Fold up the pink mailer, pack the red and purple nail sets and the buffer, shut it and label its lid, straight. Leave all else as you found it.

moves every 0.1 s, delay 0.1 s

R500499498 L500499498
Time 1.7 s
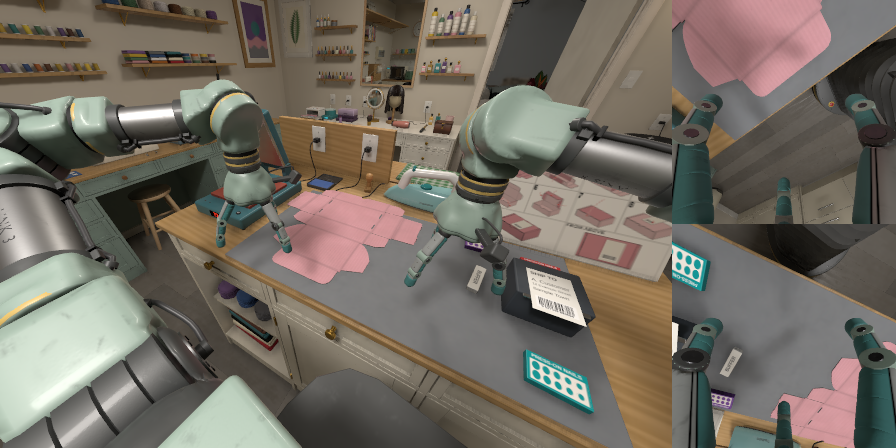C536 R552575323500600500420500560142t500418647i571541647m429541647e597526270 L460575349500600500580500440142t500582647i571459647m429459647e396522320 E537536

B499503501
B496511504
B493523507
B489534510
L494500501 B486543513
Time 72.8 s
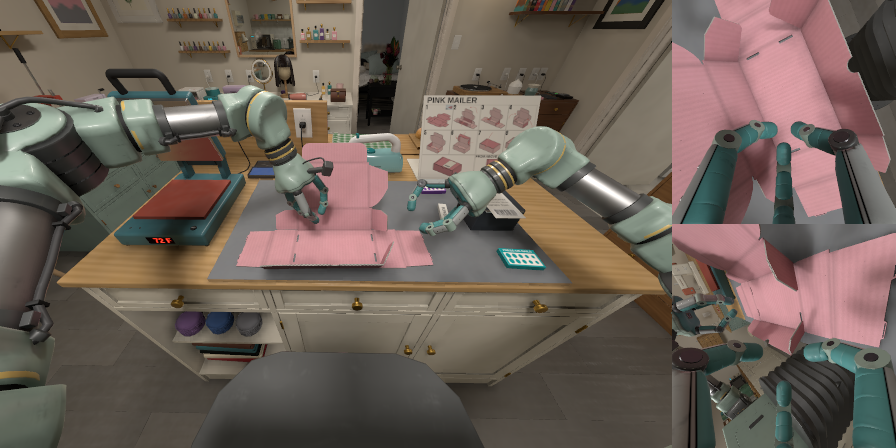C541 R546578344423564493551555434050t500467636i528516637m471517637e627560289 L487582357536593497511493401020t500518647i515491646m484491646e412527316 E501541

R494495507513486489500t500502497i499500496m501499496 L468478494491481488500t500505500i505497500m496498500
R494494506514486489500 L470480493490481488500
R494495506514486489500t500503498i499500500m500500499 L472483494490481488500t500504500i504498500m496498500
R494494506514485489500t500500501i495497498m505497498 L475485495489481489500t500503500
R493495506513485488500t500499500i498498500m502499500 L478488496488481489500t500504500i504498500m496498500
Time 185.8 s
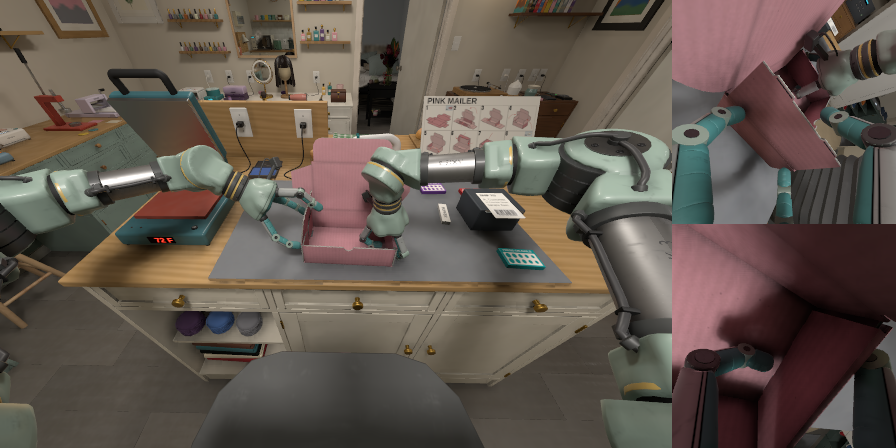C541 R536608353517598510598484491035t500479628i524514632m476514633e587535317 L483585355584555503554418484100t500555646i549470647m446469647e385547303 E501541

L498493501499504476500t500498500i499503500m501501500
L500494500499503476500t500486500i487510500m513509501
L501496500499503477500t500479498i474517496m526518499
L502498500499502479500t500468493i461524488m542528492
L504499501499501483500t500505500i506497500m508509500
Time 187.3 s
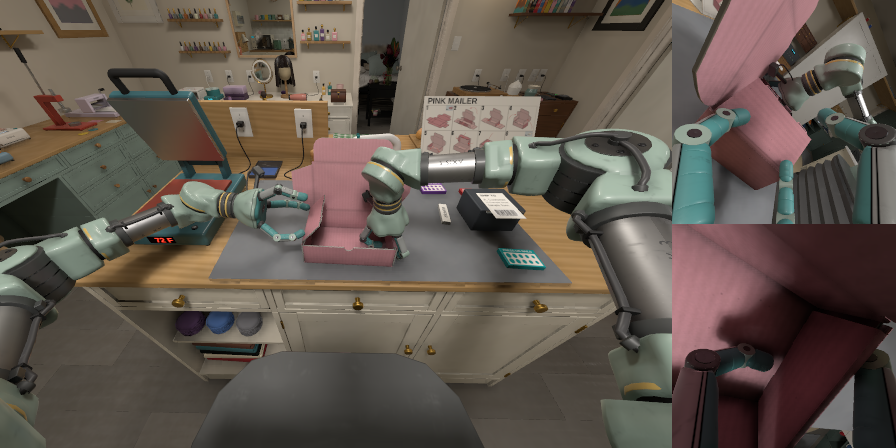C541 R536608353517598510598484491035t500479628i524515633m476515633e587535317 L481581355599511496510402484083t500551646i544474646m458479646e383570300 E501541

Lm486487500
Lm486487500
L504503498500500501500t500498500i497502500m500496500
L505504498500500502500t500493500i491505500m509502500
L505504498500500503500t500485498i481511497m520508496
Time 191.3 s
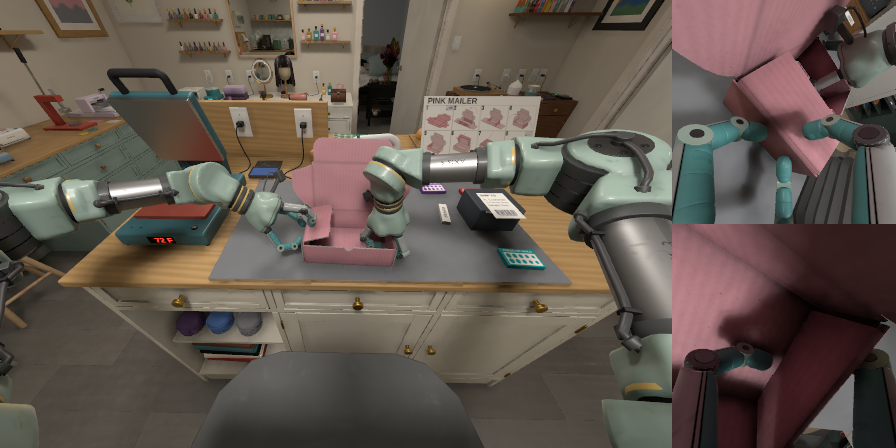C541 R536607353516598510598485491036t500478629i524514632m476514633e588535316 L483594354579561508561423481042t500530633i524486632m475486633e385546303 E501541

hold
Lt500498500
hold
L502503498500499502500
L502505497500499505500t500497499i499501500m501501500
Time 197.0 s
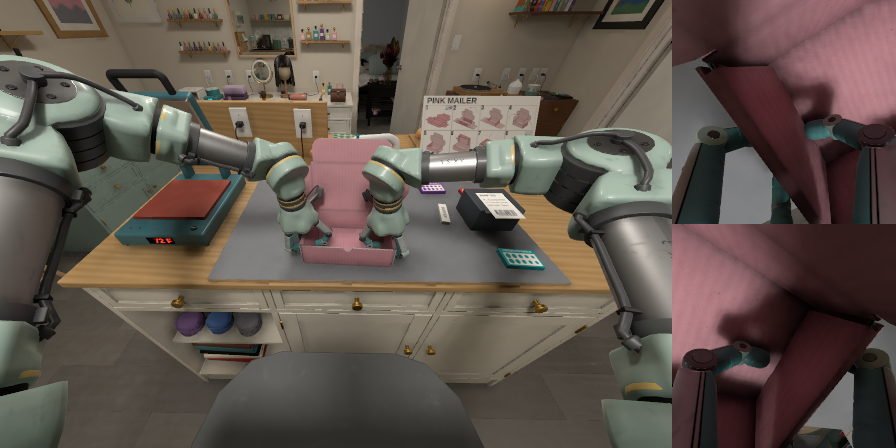C541 R535607353517598510598484491038t500475630i524514632m476514633e587534316 L481607354509599510599492494017t500531633i512494627m498494630e422518316 E501541

Lt500486492m514512485
Rt500492505 Lt500484492i483506490m518513484
Rt500491505 L501497499t500487494
Rt500491505i501500500 Lt500486493i481506489m519513483
Rt500490505 Lt500485491i480507486
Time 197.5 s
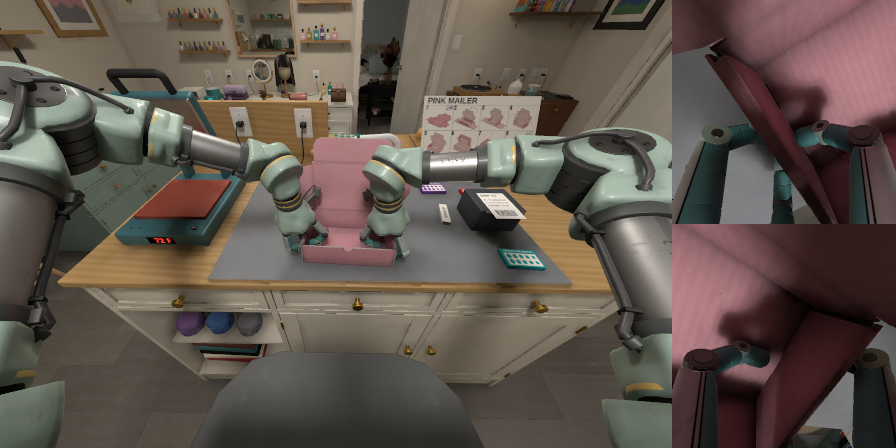C541 R536607353517598510598484491038t500474631i524514632m476514633e588534316 L481607354512599510599489494007t500520630i512497629m501498629e419518315 E501541

Lt500484490i479507485m519514480
Rt500490505
Rt500490506
hold
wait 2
L501499499500500500500t500485490i481507485m518513480
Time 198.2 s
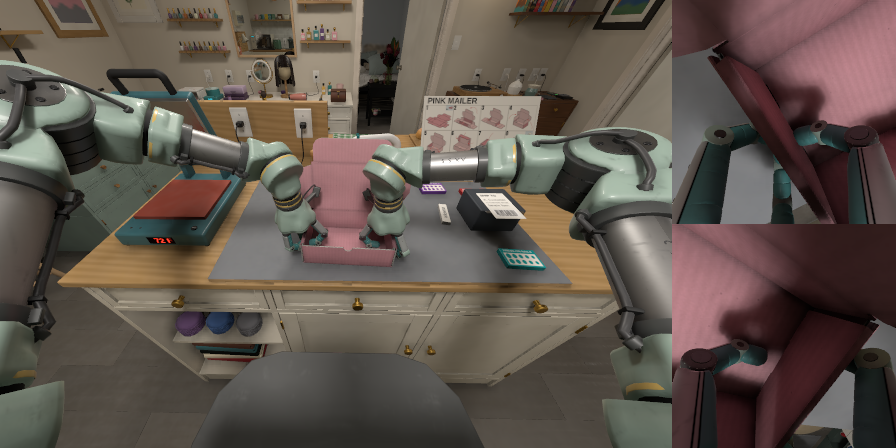C541 R536607353516598511598485491040t500472633i525514632m476514633e588534316 L481607354512599510599489494006t500519632i512497631m501498631e420518315 E501541

L501499499500500502500t500488492i484505489m515512485
L502499499500500505500t500490493i486504491m513511487
L502499499500500508500t500491494i487503492m511510489
L502500499500499510500t500492495i489503493m510509490
L502500499500499512500t500493496i489502495m509508492
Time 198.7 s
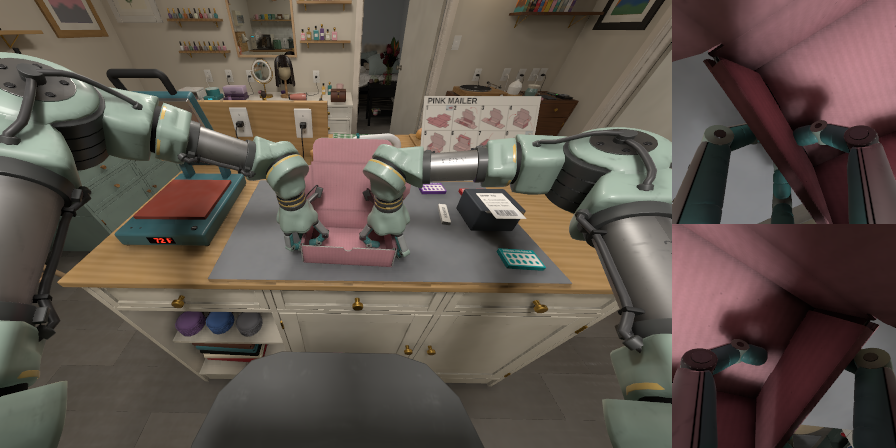C541 R536607353516598511598485491040t500472633i525514632m476514633e588534316 L481607354506599510600495494006t500519632i512497631m501498631e423517316 E501541

L501501499500499512500i490502495m508508492
L501501499501499512500t500494497m508508493e527499505
L501502499501499511500i491502495
L500502499501499510500e520504505
L500502500500500508500m507508493
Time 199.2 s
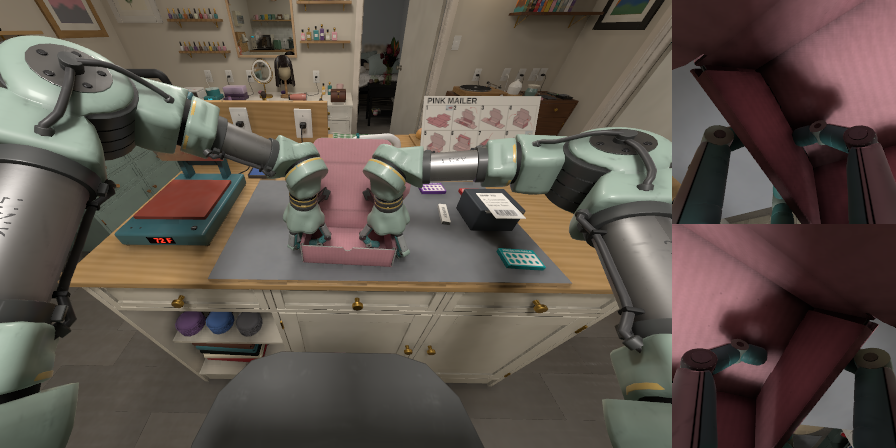C541 R536606353516598511598485491040t500472633i525514632m476514633e587534316 L481607355490599511599511496006t500518631i512497631m501497632e433514317 E501541

Rt500492504 Li491501495
Lt500495498
hold
Li492502495
Rt500493504
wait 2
R500498497502499503500t500485507i507505506m492504506 L499502500499500497500t500494497i490503494m509509491
R501490496504498507500t500477512i513508513m486508513 L499502500499501493500
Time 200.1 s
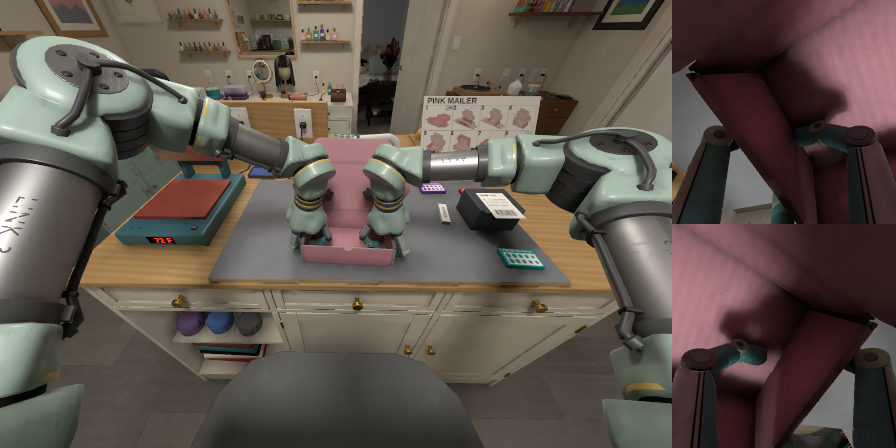C541 R536606353516598511598485491040t500472633i525514632m476514633e587534316 L481607355485598511599516496006t500518631i512496631m501497632e436514318 E501541

R502480494506497511500t500461512i521512513m479512513 L499502500499501490500i489503493
R501471493508497512500t500456506i523513508m477514508 L499502500499501489500
R500462492510497512500t500460498i521512503m479512503 L499501500498502489500
R498452491512498510500t500491500m486508500 L499501500498502488500m510509491
R496448488515498507500t500507502m493504499 L499500500498502488500t500493496
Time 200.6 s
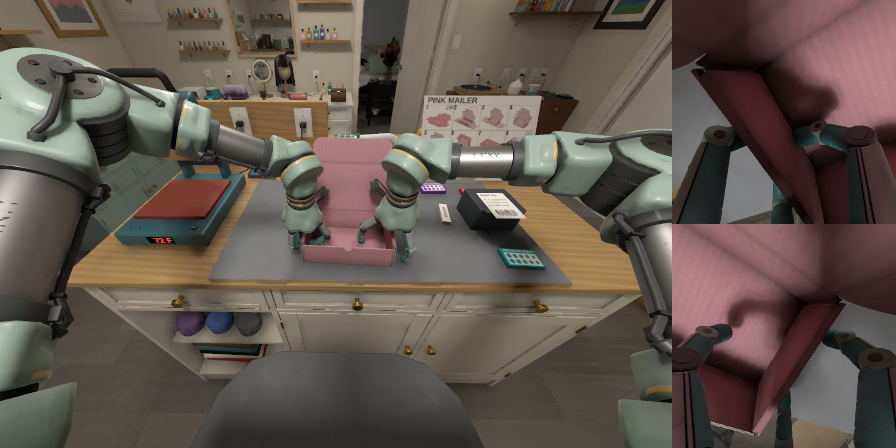C541 R536599351503598519600498493113t500424644i551529647m449530647e598533311 L481607354497599510600504494006t500518631i512497631m501497632e428516317 E501541

R492449486517499504500t500513503 L499500500499501489500
R488455485519500501500 L499500500499501492500
R485461484519501499500
R484470484520501497500
R484477484520502496500
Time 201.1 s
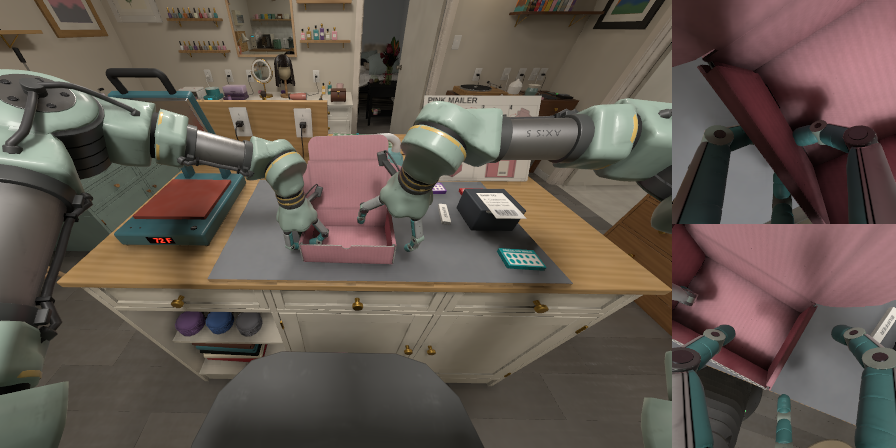C541 R532579347497591542600505495118t500432646i558533647m442533646e602523305 L481607355510599508599491492006t500519632i512497631m501497632e420520316 E501541

R483486485521502495500
R483493485521503494500
R482500485521503494500
R481505485521502494500
R479509486519502495500
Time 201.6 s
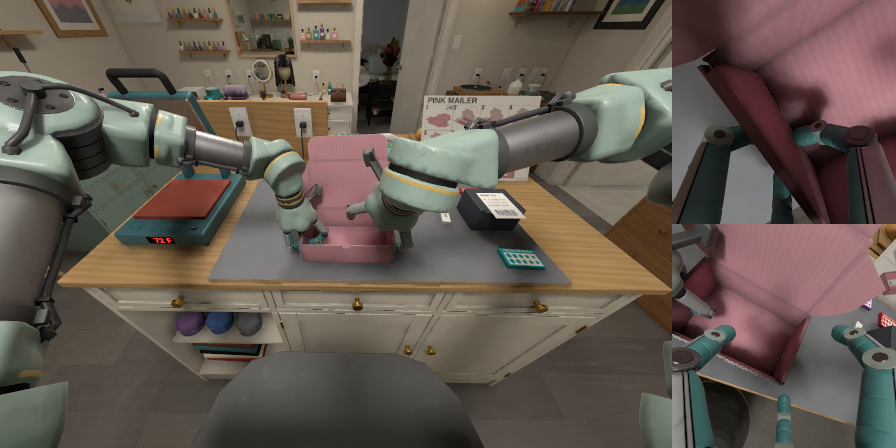C541 R526574342505575566600500493118t500432646i558533647m442534646e590513306 L481607355510599507599490492006t500519632i512497631m501497632e420521316 E501541

R476512487518502496500e433486511
R474514489514502497500e431487508
R472515492511501497500e433489505
R472516495e440493502
R472516497e448497500
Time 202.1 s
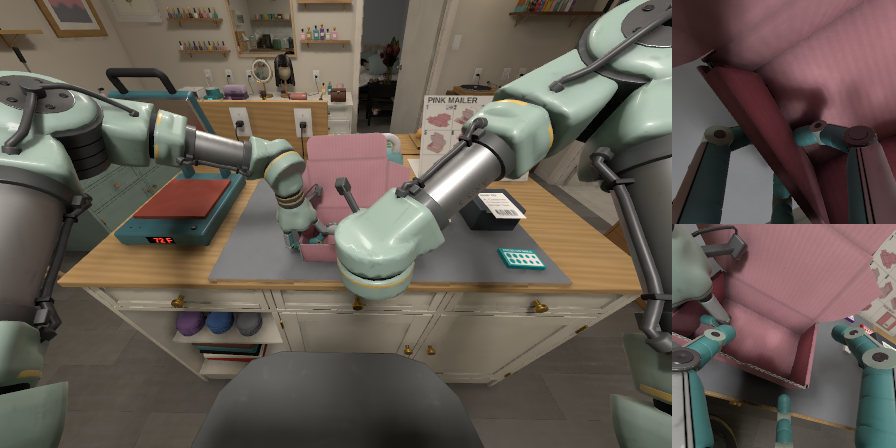C541 R516578338511557581599496489118t500432646i558533647m442534646e565506310 L481607355510599508599490492006t500519632i512497631m501497632e420520316 E501541

R473515499e456500498
R474514500501500500500
R478511502
R481508504
R485506506
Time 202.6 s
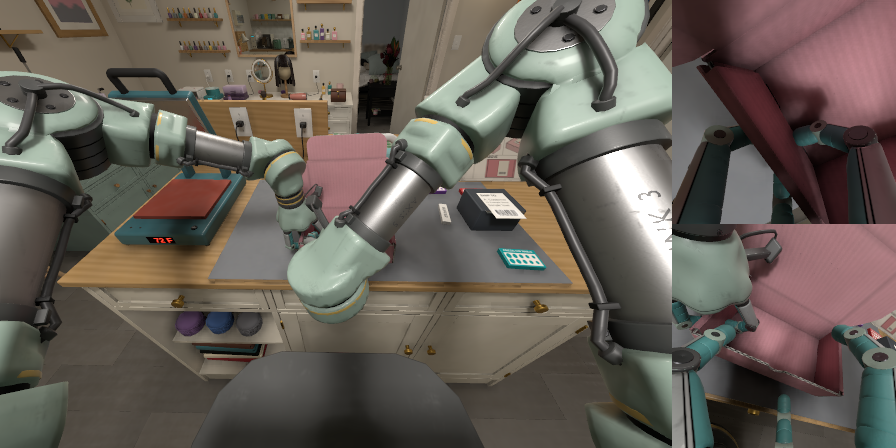C541 R506584338512554583599495489118t500432646i558533647m442534646e546506310 L481607355510599508599490492006t500519632i512497631m501498632e420521316 E501541

R488504506
R492502505
hold
hold
hold
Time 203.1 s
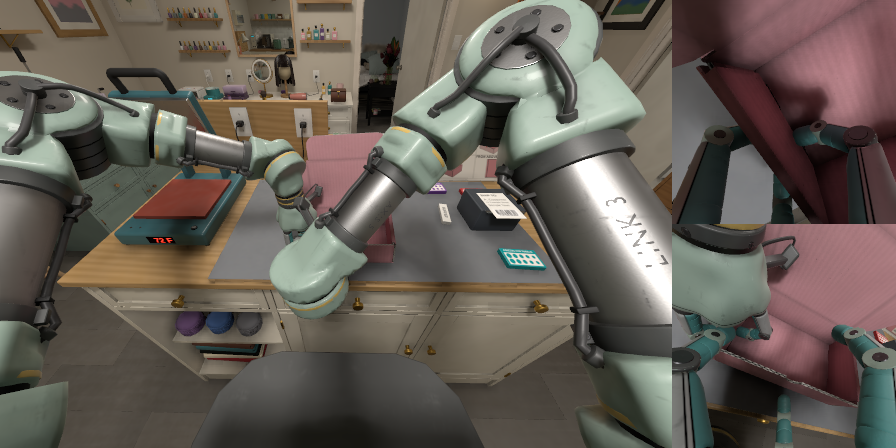C541 R501586340512554583599495489118t500432646i558533647m442534646e542508311 L481607355510599508599490492006t500519632i512497631m501498632e420521316 E501541

hold
R499500498
R497502498
R496503498
R497504499
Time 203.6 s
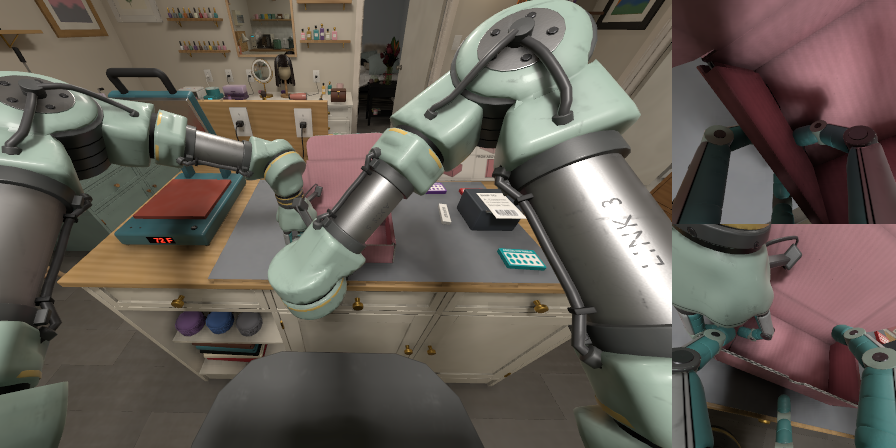C541 R500587340512555583599495489118t500432646i558533647m442534646e542508311 L481607355510599508599490492006t500519632i512497631m501498632e420521316 E501541

R500505499
R503507499
R506508499
R508510499t500501500
R509512498t500502501
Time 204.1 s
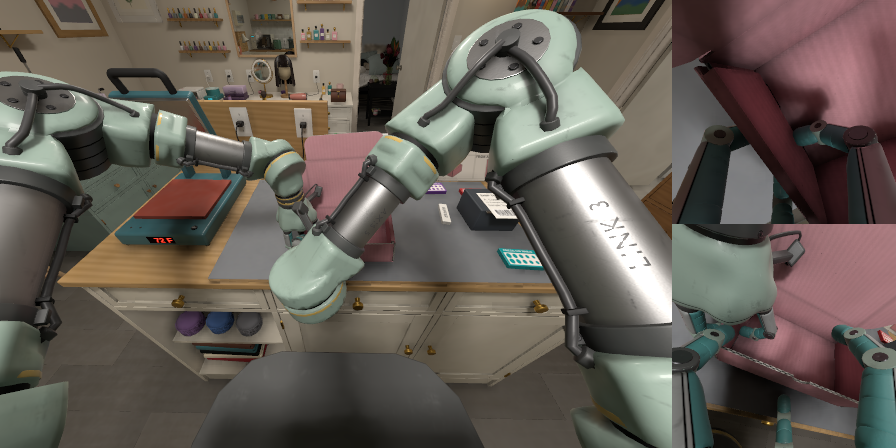C541 R500589341511554584599497489119t500431646i558533647m442534646e541510312 L481607355510599508599490492006t500519632i512497631m501498632e420521317 E501541

R509514498
R508515498t500503501
R507516499t500504501
R506516499t500505502
R503510499
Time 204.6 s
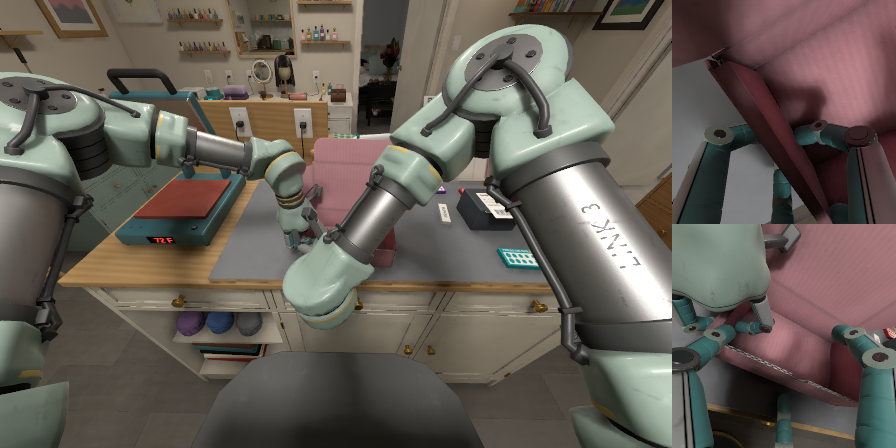C541 R502592341510554584599500488118t500432646i558533647m442534646e542512314 L481607355510599507599490492007t500519633i512497631m501498632e420521317 E501541

hold
hold
hold
hold
R502501498 Lt500487492i483506488m515512484
R502495498 Lt500481486i476510478m521515473
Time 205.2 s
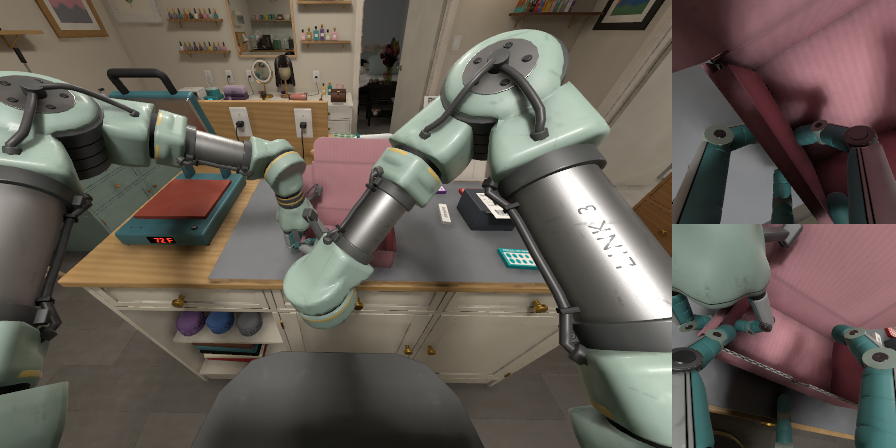C541 R502593341510554583599500488118t500433647i558533647m442534646e542513314 L481607355510599508599490492007t500519633i512497631m501498632e420521317 E501541

R503486498t500503500 Lt500480485i475510477m522516471
R505478497 Lt500480485i475510477
R511471495t500503500
R520467494t500500499m501499501
R535466493499500500500i499500499m501500500
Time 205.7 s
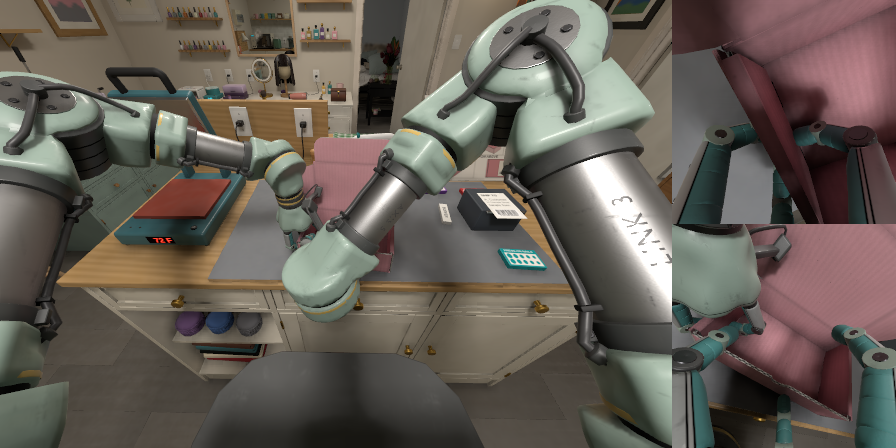C541 R505586339512555583599496489116t500436647i558533647m442534646e545508311 L481607355510599507599490492006t500518632i512497631m502498632e420521316 E501541

R546467495497500500500t500502500i498499500m504498500 Lt500485490i479508483m517513479
R549472500491499502500i496498500m504498500 L502498499501500500500t500495497i492503495m507505494
R543477505486498504500t500503501i495497501m505497501 L502498499503500500500t500501500i501500500m499500500
R534482509481498505500t500515500i480488500m519489500 L501497499504500500500t500502500i502499500m498499500
R526486512479497506500t500522499i472484498m528484498 L501497499505500501500t500503500i502498500m497498500
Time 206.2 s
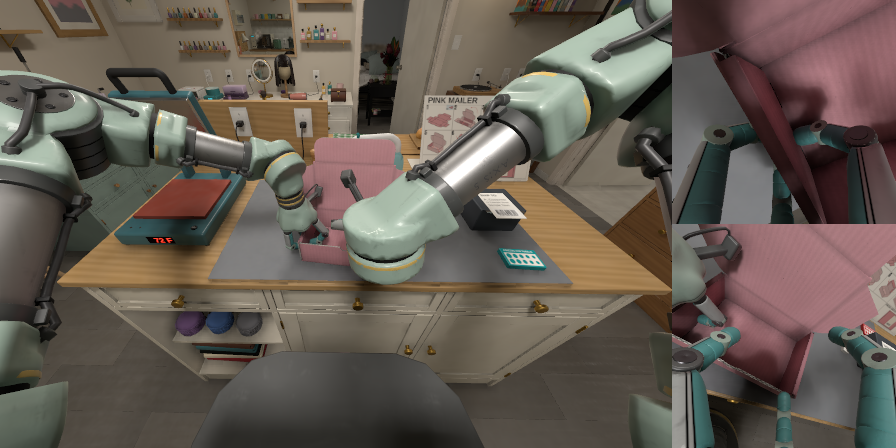C541 R521575339509563577599497490107t500438647i554531647m447531647e570500305 L481607355510599509599490492008t500520633i513497632m501497633e420520316 E501541

R520490514477497507500t500531495i462478491m538478491 L501495498506500502500t500504499i503498500m497498499
R517494514477496508500t500494500i504502500m497502500 L501494498506500502500t500508500i505495501m486493500
R515499515477496508500t500490501i512507502m487507502 L501492498506500502500t500505500i504495501m483493500
R513504515477496509500t500490501i517510503m483510503 L501490498t500500501i502495501
R510509515477496509500t500501500 L501486498504500500500t500495500
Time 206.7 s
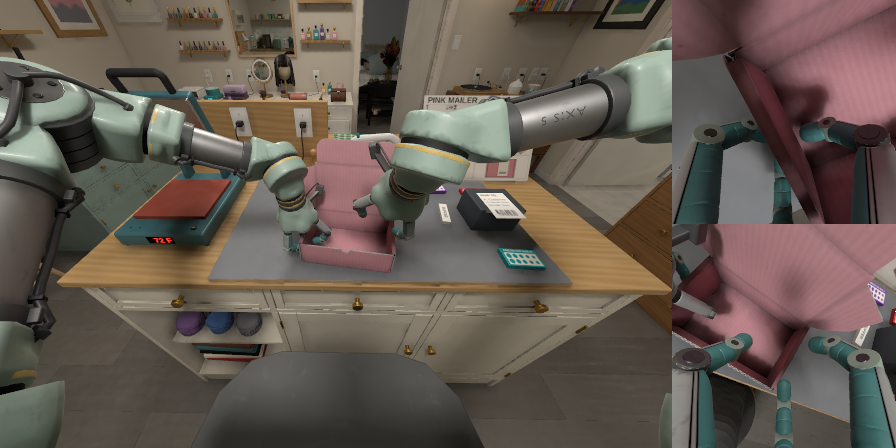C541 R529573344499585553600504495075t500450647i537522647m463521647e595507300 L482605355508598517599493491026t500527632i518492633m487491632e420517315 E501541

R508513514478496509500t500504500i500500499m500500499 L501483498504500500500t500495500
R507514513480496509500t500502500i495497499m504498499 L500478497504500499500
R506513511482497508500t500507499i488493498m512493498 L500474497503500498500m499500500
R504508507488498506500t500501500i500500501m500500501 L500466497502501494500i500499500
R501504503 L501459498501502491500
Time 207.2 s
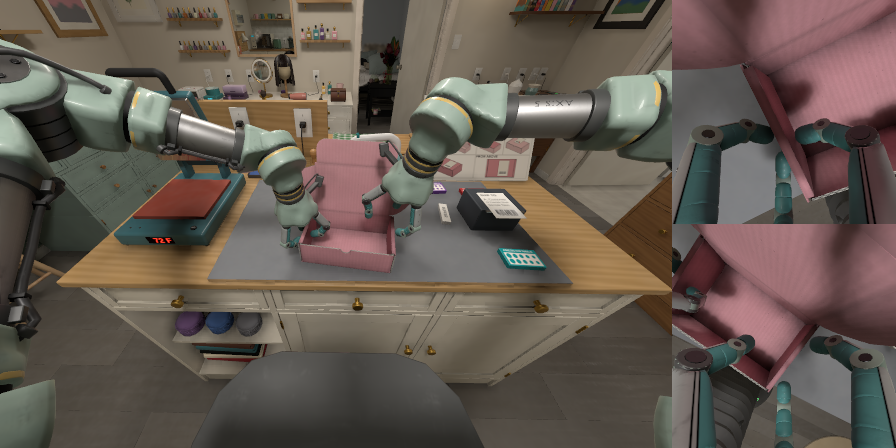C541 R532579349486596526599515497065t500456646i533519645m466519645e602517302 L482597354509597522599493491026t500522633i518490633m482489632e419513312 E501541

Ri506503501 L504462498500502491500
L506469499499501494500
L506481499
hold
hold
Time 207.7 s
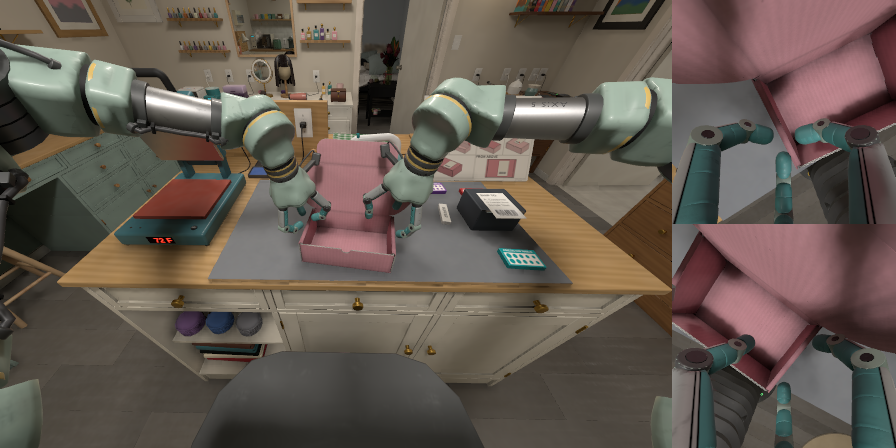C541 R532580350484596523599517497074t500455647i539522647m461522647e603519303 L484585354518596521598484490027t500522633i518489633m482489632e414510309 E501541

L501498499
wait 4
L499499499
hold
hold
Rt500507494i493496491m508496490 L500499498500501500500
R500500498500501500500t500511490i489494487m511494486 L501500498
R500501498499502500500t500513487i490494487m510494487 L502501498499502500500
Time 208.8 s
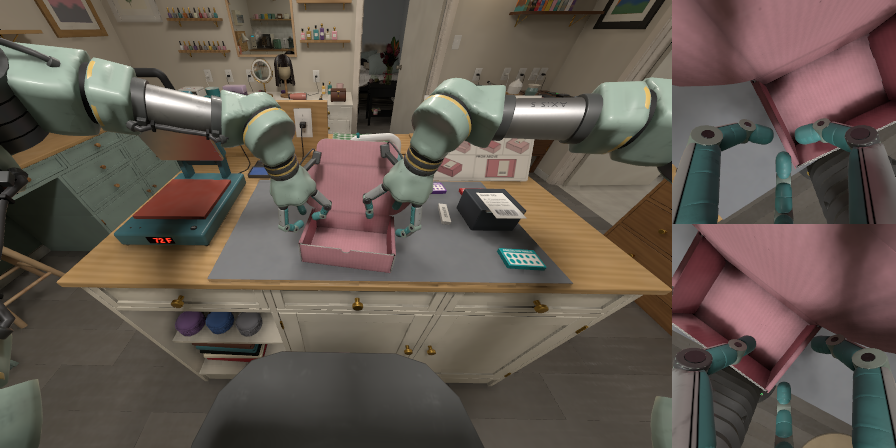C541 R532580350484596523599517497064t500459644i534520642m466520642e603519303 L484585354518596521598484489027t500522633i518489633m482489632e414509308 E501541

R500503498t500511491i491495493m509495493 L502502499
R500503498500502500500i491495498m509495498 L502502499500502500500
R500503497500502500500t500504499i490494500m510494500 L502502499500502500500
R499504497500502500500t500503500i495497500m504497500 L502502499500502500500
R499505496500502500500t500505500i495497500m505497500 L502502499500502500500
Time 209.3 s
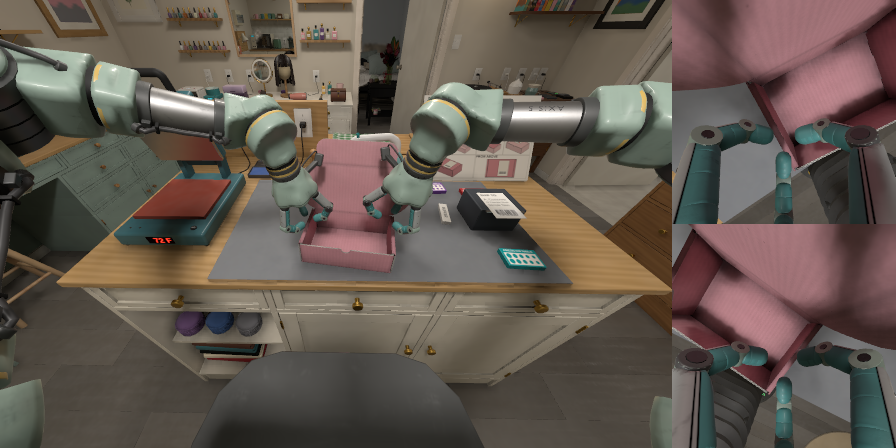C541 R532581349485596523598517494032t500473633i520511633m481511633e603520303 L485586354519596519598484487027t500522633i518489633m482489632e415510309 E501541

R499506496500502500500t500508500 L501502499500502500500
R500506496500502500500t500505500 L501502499500502500500
R500507496500502500500t500504500 L501502499500502500500
R500507496500502500500t500500499i497499498m502499499 L502502498500502500500
R500508495500502500500t500503497i494497496m505497496 L502502498500502500500
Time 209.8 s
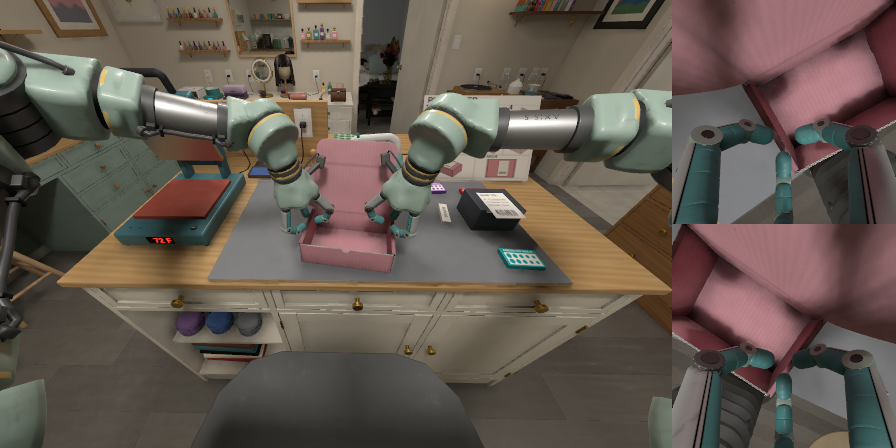C541 R532584348485596523598517491022t500480633i516509633m484509633e603521303 L486587354519596519597484484027t500522633i518489633m482489632e415511310 E501541

R500508495500502500500t500501500i500500499m499500500 L502502498500502500500
R499508496i502501501m498501501 L502502499500502500500
R499507496499502500500 L502502499500502500500
R499506496 L502502499499502500500
R499506496500502500500 L501502499
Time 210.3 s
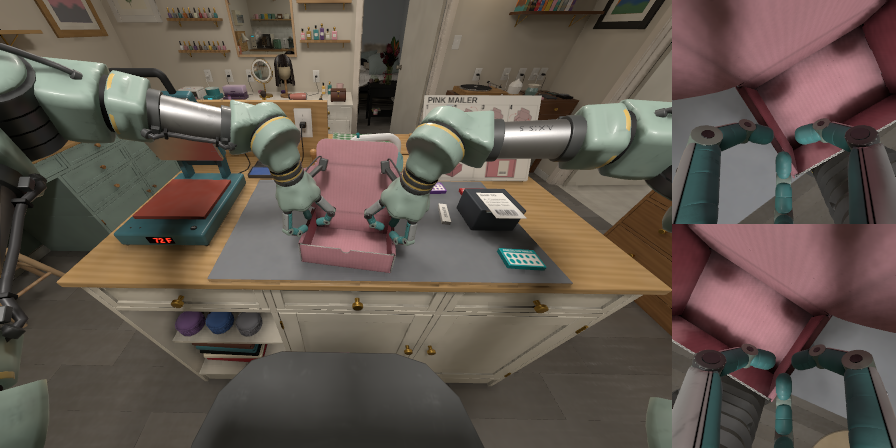C541 R532588347486596523598517489021t500481633i516509632m484509632e603523304 L487589354520596518597484481027t500522633i518489633m482489632e416512311 E501541

R499506497 L501504499
R499508498 L501506498500501500500
R500510499 L500509498
R500511499 L500511499
R500513499 L500513499m499500501
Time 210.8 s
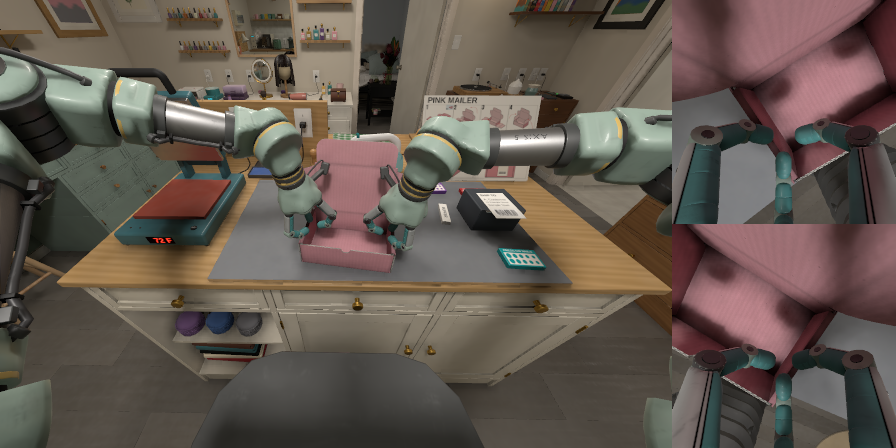C541 R531591347486596523598517487020t500481633i516509632m485508631e603524305 L487591354520597517597484480026t500522633i518489633m483489631e416513312 E501541

R500515500 L500515500m498500503
R500516502m496502505 L500516501
R500517503m494503507 L500517502m495499506
R500517503m493504508 L501517503m493498507
Rm492504509 Lm491497509
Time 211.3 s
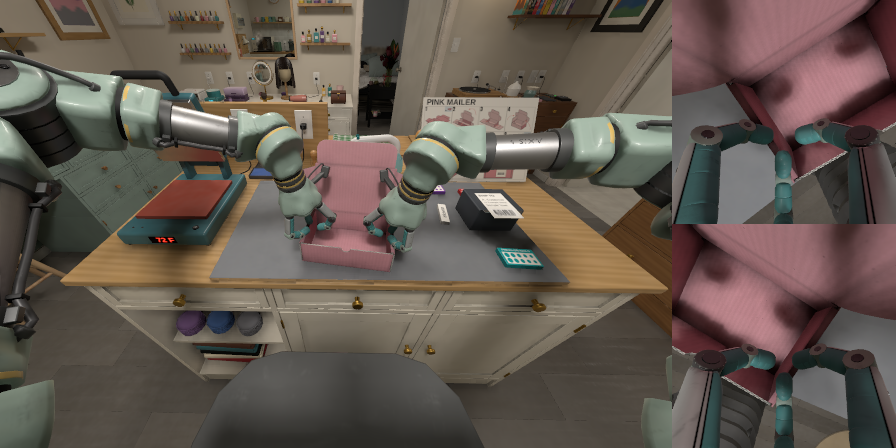C540 R532592348486596523598517488018t500481633i517509632m489507627e603526307 L487592355519597516597484480023t500522633i518489633m487491627e417515315 E501541

Rm490505510 Lm490497510
Ri499501501m489506511 Lm489496511
Rm488506512 Lm488496511
Rm487507513 Li501500500m487495512
Ri498501502m486507513 Lm485495512
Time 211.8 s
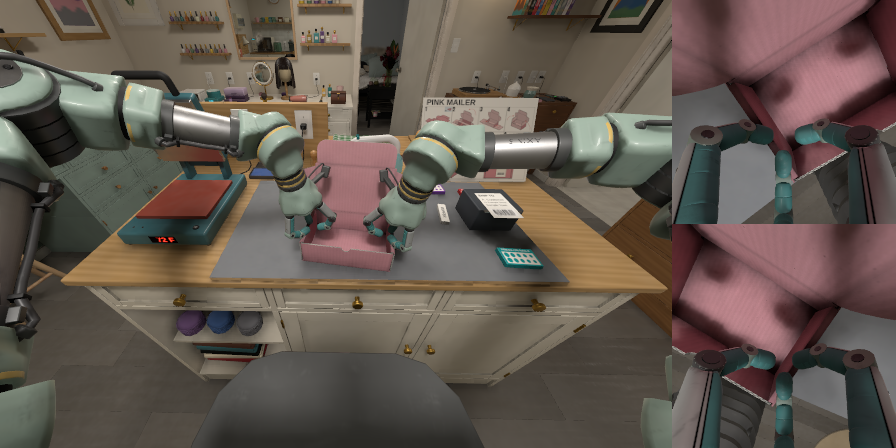C540 R532592348486597522598517488018t500481633i517509632m489507628e603526308 L487592355519597516597485480023t500522633i518489633m487491628e417515315 E501541

Rm485508513 Lm484494513
Rm483508513 Lm483494513
Rm482509514 Lm482493513
Ri499501500m482509513 Lm481493513
R500518503m481510514 Lm481493513
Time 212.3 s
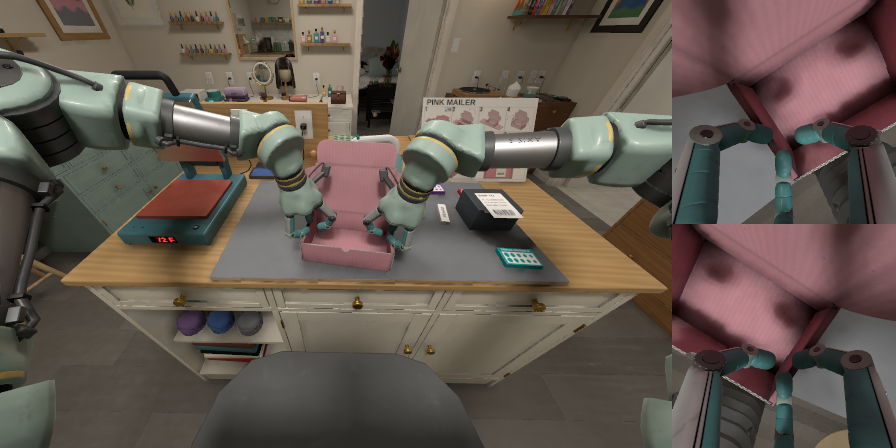C540 R532592348486597522598517488018t500481633i515509633m489507630e603526308 L487592356519597516597485480024t500522633i519489633m486491629e417515315 E501541

Rm480510514
R500515503 L501515503m480493513
R500511503i501499499m479510513 L501510502
R501509504m478510513 L501508502501499498500m479493513
R501509506501498500500 L501509502501497498500
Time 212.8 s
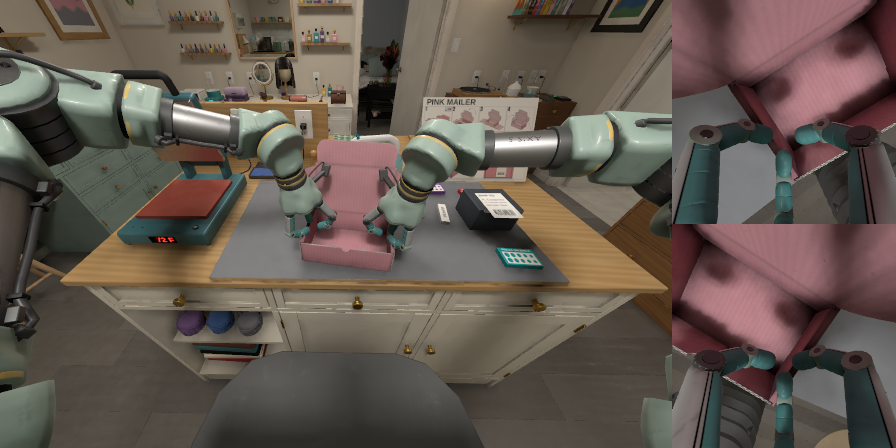C540 R531591348487597522598516488018t500481633i515509633m487508631e603526307 L487591355519597516597485480025t500522633i519489633m485491631e417514315 E501541

R502509509501496500500m479510512 L501510502501495498500m480493511
R503510512501494501500 L501510501501493499500m480493511
R503511515501492501500m482511511 L502511501500492499500m480493511
R504512517501492501500m485511511 L502511501500492499500m480493511
R503513515501493500500m488510510 L502511501500493499500m480493510
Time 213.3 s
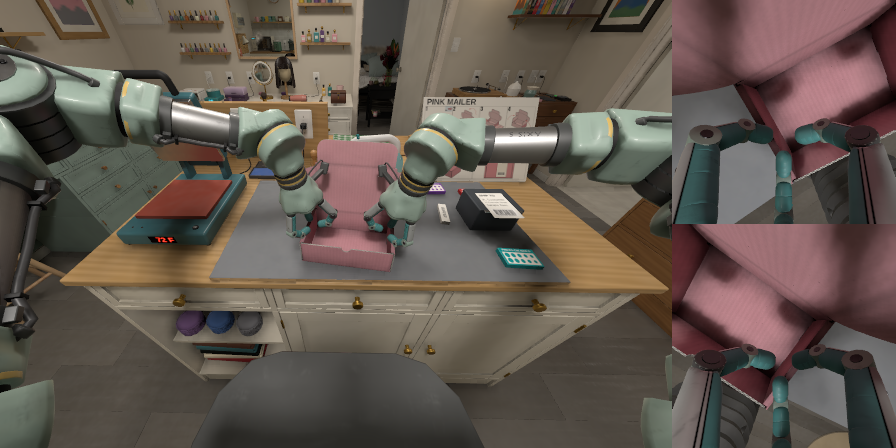C540 R532590351485597521598517494024t500481633i516509632m478508633e603526307 L488591356518597519598484487026t500522633i519489633m483489632e418514314 E501541

R503513513501494500500m490510510 L502511501500494499500m479493510
Rm491509510 Lm479494510
R502514506m492509510
Rm495512510 Lm479495510
Rm497513509
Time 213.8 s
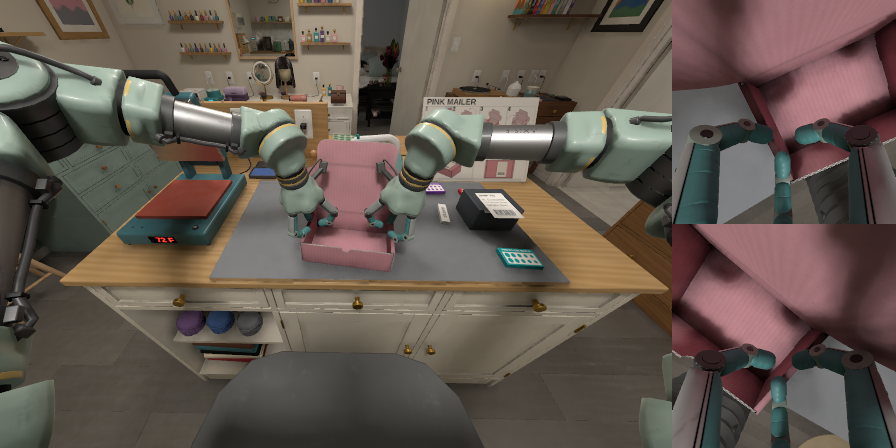C540 R532590354484597520599517500024t500481633i516509632m477506634e602526308 L488591356517597520598484493027t500522633i519489633m483488632e418513314 E501541

Rm498513509 L501512500500499499500m478496510
R501514505m499514508
Rm500514508
R502513505t500499500i501501500m498513508 L501511499m477496510
R501508500502501502500m496514508 L501504499500503497500
R500501494502503503500t500497500i503502500m491514508 L500497498501506495500t500502500i501499500m475495509e487501496
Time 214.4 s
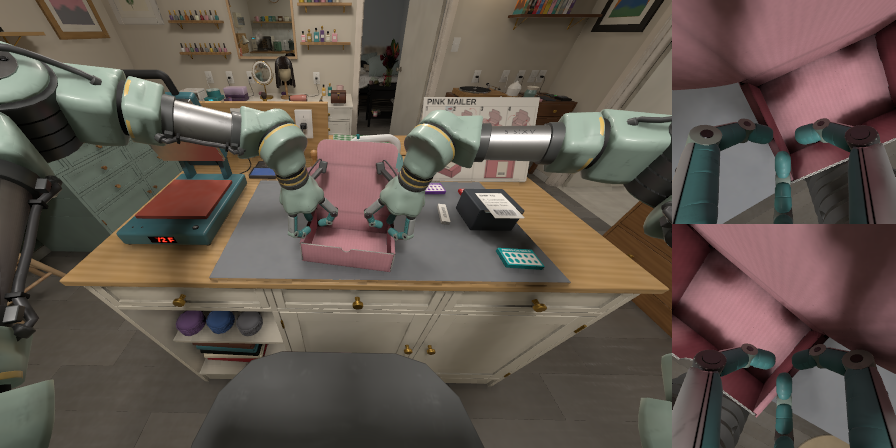C541 R532591354484597520599516500021t500481633i516509632m486510633e602526308 L488591356517597520598484493027t500522633i519489633m482488633e419513314 E501541

R499493488503506505500m488513508 L497487497502510493500m475495509
R500485483503507506500t500497500i503502500m486513507 L491478495502512491500t500504500i503498500m475494506
R507478479504506508500t500496500i504502500m482514505 L478470495503511489500t500506500i506497500m477491502
R515472478504505508500t500498499i502501500m487507502 L464465496503507488500t500507500i506496500m484494498
R526469480504505509500t500492500i507504500m490499497 L456466496501499489500t500508502i508496502m506498496
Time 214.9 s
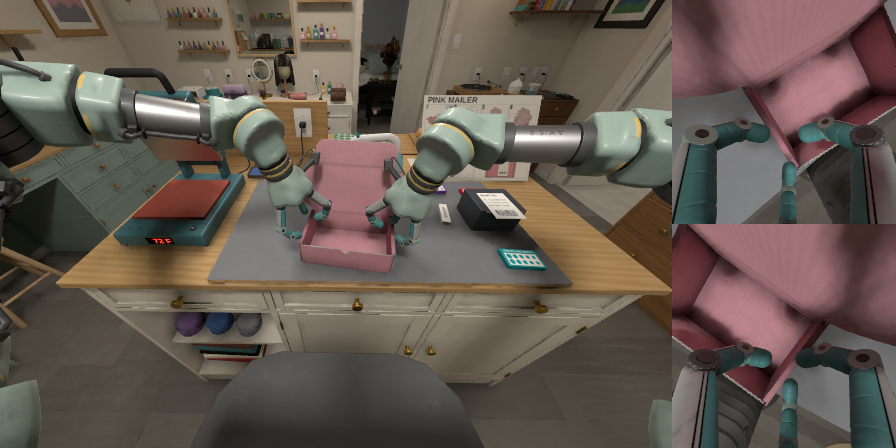C541 R533586348479594525597524494039t500476633i520512632m474524639e606525302 L484584354530594518594474479051t500527633i523487633m456482640e409513308 E501541

R533471482503506509500m499492494 L455472493498491491500t500504501i505497501m516501495
R536475484502509508500t500491503i508505503m499493497 L463481490495485494500t500505504i505497504m515500499
R534480484500513507500t500496501i504502501m502495497 L471488487493481496500t500504504i504497505m507500502
R528486484498516505500t500495503i505503504m499499502 L478493484491478498500t500503503i503498504
R522490484496519504500t500497503i504502505m498501504 L482496483491477499500t500502502i502499503m499500503
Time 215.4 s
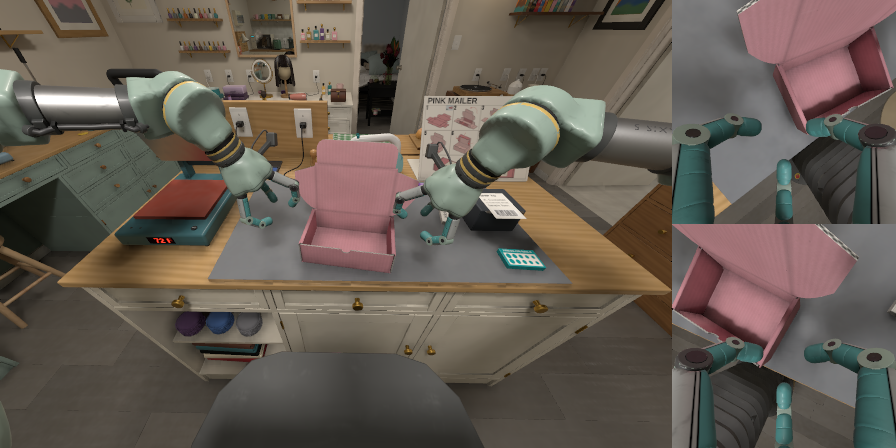C541 R545576342472591531592535483051t500467634i528516634m470517635e622526289 L469575351537591519593464495056t500536637i531482638m468481638e392515298 E501541

R516494484495521503500t500496504 L484497483490477500500t500502502
R513496484495522502500t500499502i502501503m498501503e505495490 L485499483490477500500t500502503i502499502m499499502
R511497485495522501500t500499502i502501502e502493493 L485499483490476500500e496492489
R511498486494523501500t500498502i502501502m498501502 L485499483491476500500t500501502i502499502m499499502
R510498486494523501500t500497503m498501502 L486498483491477500500t500502502
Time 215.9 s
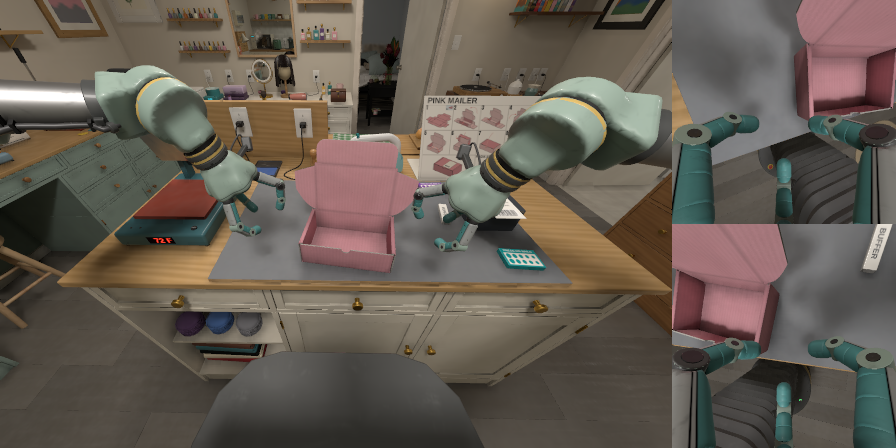C541 R552574336478592533582536455059t500463639i533519640m467519639e626525282 L462574345531593518589465530061t500538641i534480640m466480641e388512292 E501541

R510499485494523502500i502501502m498501503 L486498482490477501500t500502502i501499502m498499502
R510499485494522502500t500499502 L486499483490477501500t500502502
R510499485494522501500t500498503i502501503m499501503 L486499483490477500500t500502502i501499503m498499503
R509498486494522501500 L486499483491477500500
R509498486494522501500t500497503i501501503m498501503 L486498483491476500500t500502502i502499503m499499503
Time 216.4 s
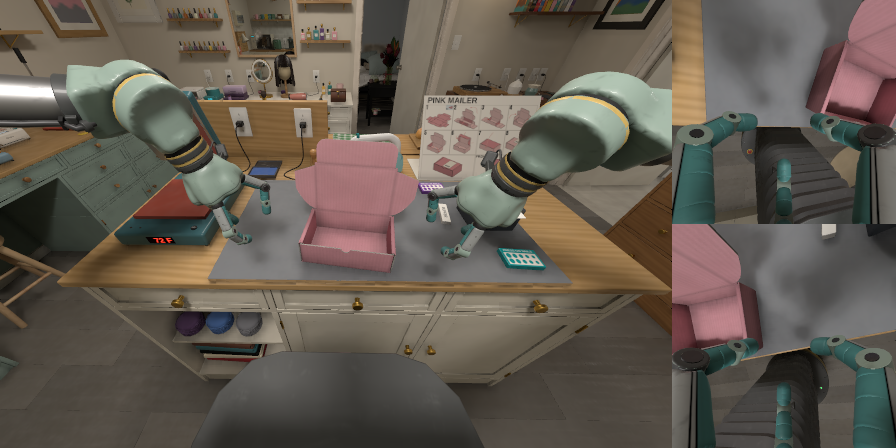C541 R556574330485594531562533429066t500459643i536521643m464521643e627524280 L456574338525596514573471562067t500542644i536479644m464479644e386510288 E501541

R509498486494522501500 L485498482491476501500
R510499485494523501500t500498502i501501502m498501502 L485499482492476501500t500502502i502499502m499499502
R510499486495523502500 L486499483493476501500i501500501e495495489
R510499486495523502500t500498501i502501501m499501501 L486499483493476501500t500502501i501500501m498499501e495496490
R510498486494522502500 L486498483494476502500i501500500m499500500e493502492
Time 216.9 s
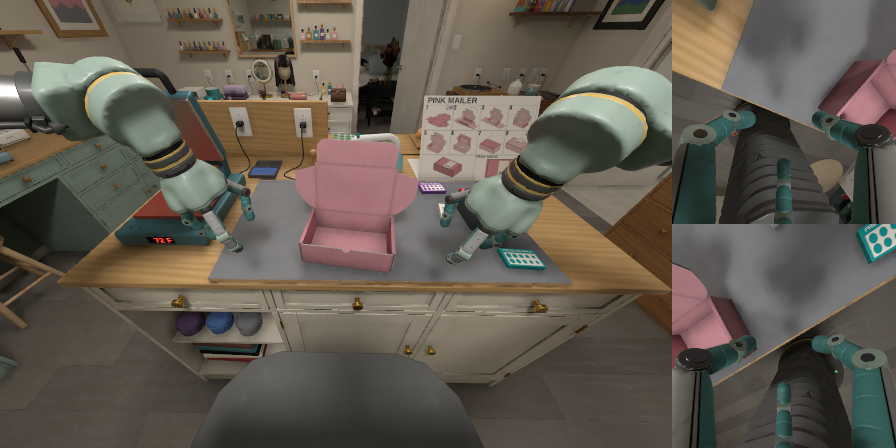C541 R560574325493596527535528411072t500456646i538522646m462522646e628523279 L450574332520597511548480585073t500544646i539478646m462478647e383509283 E501541

R510498485494522501500t500498500i502501500m499501500 L486498482494476502500t500502500i501499500m498499500e492505493
R509498486494522501500 L486499482495475502500i501499500
R509498486494522501500t500498500i502501500m498501500 L486499483495475503500t500502500i502499500m498499500
R510499486494522501500 L486499483496475503500
R510499486494523502500t500498500i502501500m498501500 L486498483496476503500t500502500i502499500m498499500
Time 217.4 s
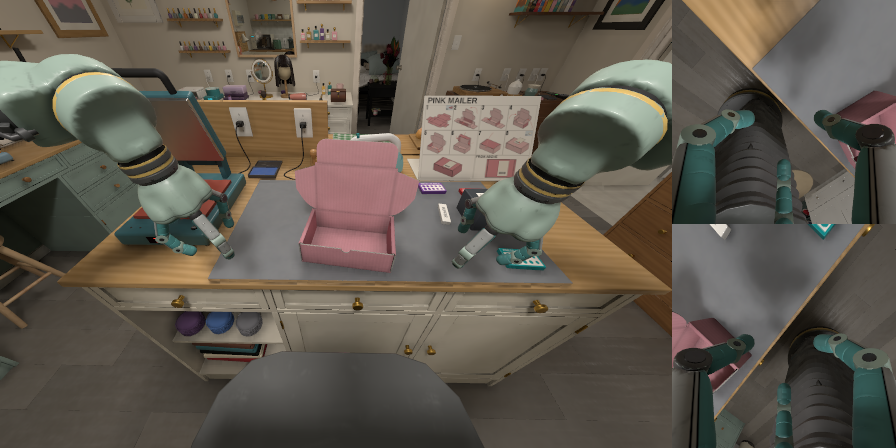C541 R564573319498598520505520402076t500454646i540523646m460523647e629522277 L444574325514599509517488598077t500547647i540477647m460477647e379509279 E501541

R510499486494523502500e503499494 L486498482496476503500e493503492
R510498486494523502500t500497500i502501500m498501500 L486498482495476502500t500502500i502499500m498499500e493505493
R510498486494522501500t500498500m498501500 L486499483495475502500e492509496
R510498486494522501500t500498500i502501500m497501500 L486499483495475502500t500502500i502499500m498499500e493509496
R510499486494522501500m498501500 L486499483495475503500i502499500e493508495
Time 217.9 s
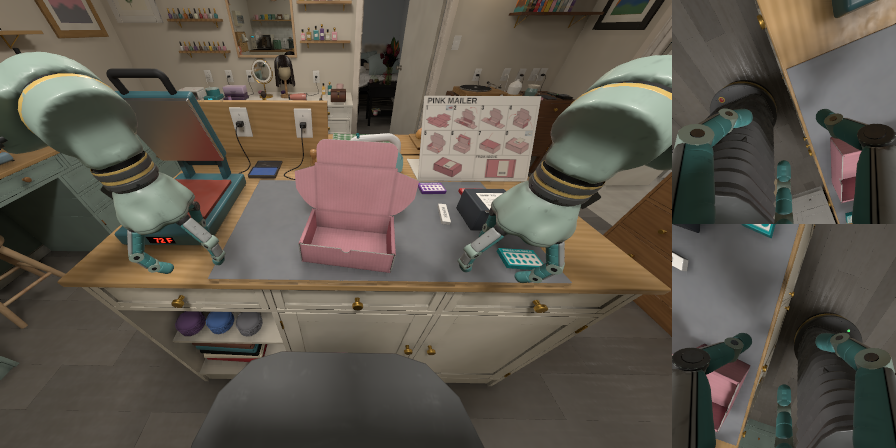C541 R569573314500599512474512404082t500451646i542524646m458525647e630522274 L438574319508599507483494598081t500549647i542476647m458476647e376511275 E501541

R511499486494522501500t500498500i502501500m498501500 L486499483496476503500t500502500i502499500m498499500e495505494
R511499486494522502500 L486498483496476503500t500502500i502499500
R510498486495522502500t500498500i502501500m498501500 L486498483496476503500t500502500i502499500m498499500
R509499487495521501500 L487499484496477503500
R508498488495518501500 L489499486496480502500
